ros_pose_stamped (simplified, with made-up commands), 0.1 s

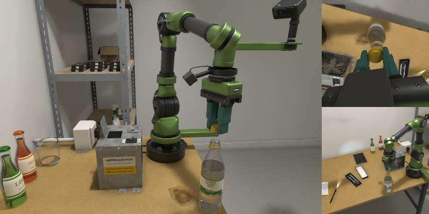R 315 103 255, 0 0 -100, 91 42 0, 30. Camera 815 -86 467, -95 7 -30, 8 100 0
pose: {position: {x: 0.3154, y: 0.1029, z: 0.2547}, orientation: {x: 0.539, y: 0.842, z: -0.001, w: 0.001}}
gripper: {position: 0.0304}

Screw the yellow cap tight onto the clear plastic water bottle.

pose: {position: {x: 0.3173, y: 0.1017, z: 0.2487}, orientation: {x: 0.540, y: 0.842, z: -0.001, w: 0.001}}
gripper: {position: 0.0005}
